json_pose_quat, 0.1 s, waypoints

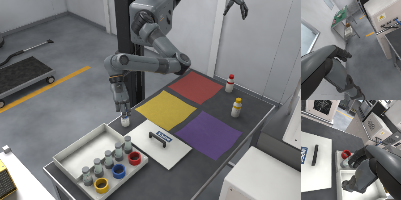R 188 -626 189, 0 2 -100, 62 -78 -1, 48, tips 17 15 123, 26 79 124, 6 79 125, -13 40 66. L 478 267 360, -1 0 -100, -100 0 1, 96, tips 17 13 122, 29 -106 123, 6 -107 125, -18 -107 121. Base. Camera 700 -1469 1039, -32 71 -63, 91 41 0
{"right": {"position": [0.188, -0.626, 0.189], "rotation": [0.009, -0.944, -0.330, -0.006], "gripper": 0.048, "thumb": [0.017, 0.015, 0.123], "index": [0.026, 0.079, 0.124], "middle": [0.006, 0.079, 0.125], "ring": [-0.013, 0.040, 0.066]}, "left": {"position": [0.478, 0.267, 0.360], "rotation": [0.004, 0.706, -0.708, -0.001], "gripper": 0.096, "thumb": [0.017, 0.013, 0.122], "index": [0.029, -0.106, 0.123], "middle": [0.006, -0.107, 0.125], "ring": [-0.018, -0.107, 0.121]}, "base": [0.000, 0.000, 0.000]}

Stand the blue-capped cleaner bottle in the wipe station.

{"right": {"position": [0.140, -0.551, 0.183], "rotation": [0.011, -0.910, -0.415, -0.003], "middle": [0.006, 0.080, 0.125]}, "left": {"rotation": [0.000, 0.707, -0.707, 0.000]}}
